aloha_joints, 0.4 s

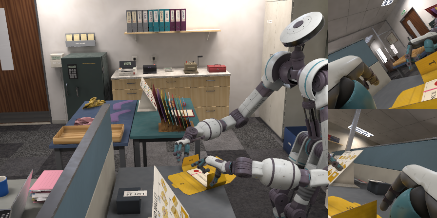R joints 36 30 -31 86 101 -29 -47, 746 -63 860, 25 66 -71, 68 40 62, 16, tips 22 32 153, 23 83 155, 8 54 93. L joints 22 32 -12 102 81 -38 -49, 691 180 887, 44 -42 -79, -56 56 -61, 81, tips 23 10 151, 22 -129 153, 9 -54 93. Torso joints 531. Base. Camera 1187 1667 1714, -19 -94 -28, -98 20 -3
[0.381, 0.564, -0.208, 1.780, 1.417, -0.658, -0.864, 0.68, 0.023, 0.010, 0.151, 0.022, -0.129, 0.153, 0.009, -0.054, 0.093, 0.635, 0.526, -0.549, 1.509, 1.765, -0.512, -0.815, 0.13, 0.022, 0.032, 0.153, 0.023, 0.083, 0.155, 0.008, 0.054, 0.093, 0.531, 0.000, 0.000, 0.000]

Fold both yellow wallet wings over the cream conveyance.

[0.470, 0.605, -0.271, 1.790, 1.346, -0.766, -0.750, 0.71, 0.022, 0.013, 0.152, 0.022, -0.129, 0.153, 0.009, -0.055, 0.092, 0.597, 0.543, -0.500, 1.571, 1.832, -0.589, -0.912, 0.13, 0.022, 0.033, 0.153, 0.022, 0.083, 0.155, 0.008, 0.054, 0.093, 0.531, 0.000, 0.000, 0.000]
